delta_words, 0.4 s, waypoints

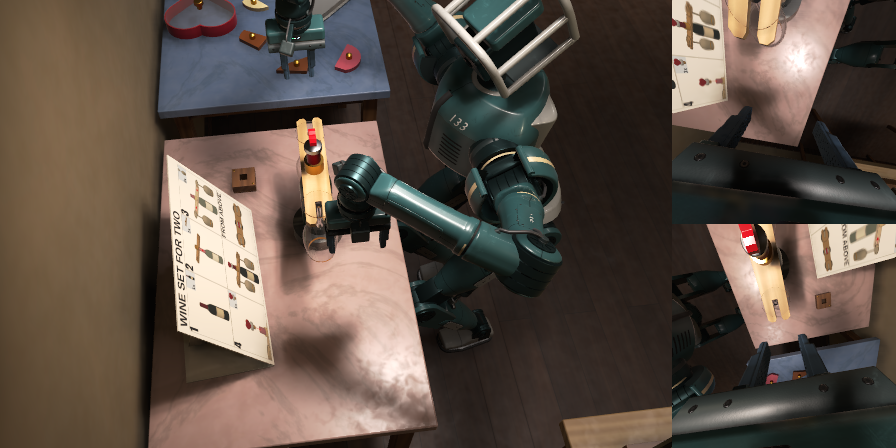R -88 884 955, 1 100 1, -99 1 -12, 40. L 27 991 602, 1 100 1, 99 -1 11, 86. Base. Camera 1291, -1 84 55, 100 1 0

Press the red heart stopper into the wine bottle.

done
